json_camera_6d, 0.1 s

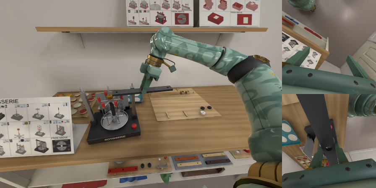R 12 -25 451, -33 82 47, 16 54 -82, 36. L -712 148 124, 0 84 55, -91 23 -36, 110. Base. Head -25 34. Camera 1438, 0 -83 -55
{"right": {"position": [0.012, -0.025, 0.451], "rotation": [0.929, 0.196, 0.315, 0.164, 0.545, -0.823], "gripper": 0.036}, "left": {"position": [-0.712, 0.148, 0.124], "rotation": [0.425, 0.499, -0.755, -0.905, 0.230, -0.358], "gripper": 0.110}, "base": [0.000, 0.000, 0.000], "head": [-0.431, 0.585]}

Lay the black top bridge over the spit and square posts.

{"right": {"position": [-0.039, -0.044, 0.435], "rotation": [0.925, 0.199, 0.324, 0.170, 0.546, -0.820], "gripper": 0.025}, "left": {"position": [-0.712, 0.148, 0.124], "rotation": [0.425, 0.499, -0.755, -0.905, 0.231, -0.357], "gripper": 0.110}, "base": [0.000, 0.000, 0.000], "head": [-0.432, 0.586]}
